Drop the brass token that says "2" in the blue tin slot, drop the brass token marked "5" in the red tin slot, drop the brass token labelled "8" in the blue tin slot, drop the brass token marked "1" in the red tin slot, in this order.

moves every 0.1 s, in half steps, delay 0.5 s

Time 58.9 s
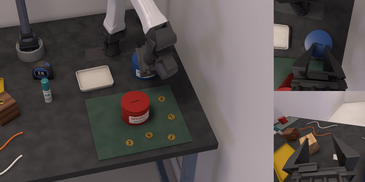C546 R325756477576524440438501421075 L506763544490587548599502516037

L547502390500558494500
L541506387502558494500
L536510385505558495500
L528516383508556494500
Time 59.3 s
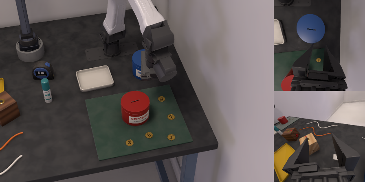C546 R325756477576524440438501421075 L515760532506590542599498490037

L520522381508556494500
L510532380510556492500
L506540379512556493500
L500552388512550493500
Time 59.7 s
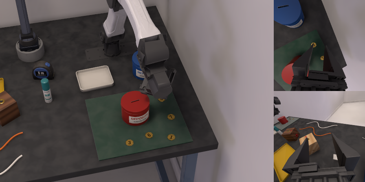C546 R325756477576524440438501421075 L524760510525590536587495452037

L497558406512542493500
L493556434510530494500
L495548459507520496500
L496534476
